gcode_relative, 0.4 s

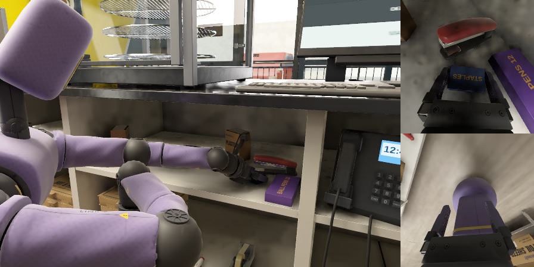R 326 27 568, 0 0 -100, 0 -100 0, 68. L 712 198 627, 83 26 -48, 30 -95 0, 68. Camera 287 -501 959, 32 92 -24, 94 -33 -1

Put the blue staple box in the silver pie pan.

T2 G91 G1 X-0.4 Y0.7 Z-0.4 A0.4 B-0.2 C0.0 S28.0
